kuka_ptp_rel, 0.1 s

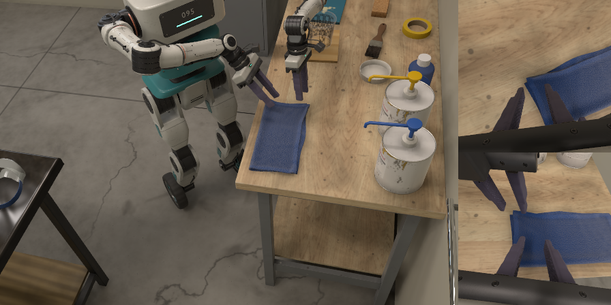R joints 104 2 -109 108 -124 59 -96, 451 136 973, 52 36 -78, 58 -81 2, 40. L joints 74 52 -67 110 75 -95 87, 487 239 971, 21 -3 -98, 54 -83 14, 43. Torso joints 385. Camera 1456 -513 2144, -58 26 -77, 51 85 -10

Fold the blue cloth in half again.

R: PTP_REL {A1 0.33, A2 -1.72, A3 -0.63, A4 0.60, A5 -1.04, A6 -0.03, A7 -1.70}
L: PTP_REL {A1 -0.50, A2 -0.48, A3 0.05, A4 -0.54, A5 -0.29, A6 -0.53, A7 4.48}
